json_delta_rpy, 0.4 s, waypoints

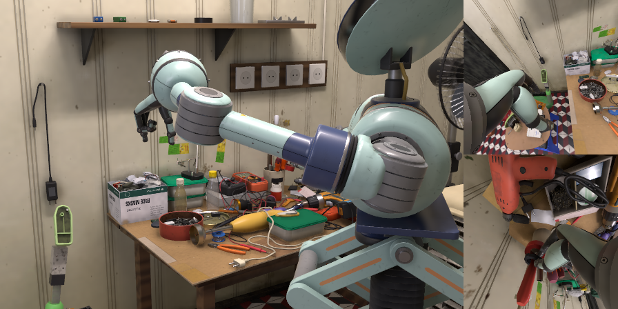R 355 -899 143, 94 -35 -5, 4 25 -97, 0, tips 15 38 125, 16 60 126, 7 45 62, -10 43 56. L 614 -132 367, -8 -14 -99, -95 31 3, 48, tips 15 -4 124, 15 -89 126, 6 -44 74, -10 -40 66. Camera 104 1147 651, 23 -94 -23, -97 -24 0

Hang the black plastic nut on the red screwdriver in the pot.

{"right": {"position": {"x": -18.9, "y": 6.0, "z": 4.3}, "rotation": {"roll": 0.0, "pitch": -0.1, "yaw": 0.0}, "grip": 0.11, "thumb": {"thumb_x": 0.0, "thumb_y": -9.5, "thumb_z": -0.5}, "index": {"index_x": -1.0, "index_y": 7.0, "index_z": -0.5}, "middle": {"middle_x": 0.0, "middle_y": 0.0, "middle_z": 2.0}, "ring": {"ring_x": 0.0, "ring_y": -2.0, "ring_z": 5.0}}, "left": {"position": {"x": 0.0, "y": -0.3, "z": -0.2}, "thumb": {"thumb_x": 0.0, "thumb_y": -0.6, "thumb_z": 0.0}, "index": {"index_x": 0.1, "index_y": 0.4, "index_z": 0.0}, "middle": {"middle_x": 0.0, "middle_y": -0.1, "middle_z": -0.1}, "ring": {"ring_x": 0.0, "ring_y": -0.1, "ring_z": -0.7}}}
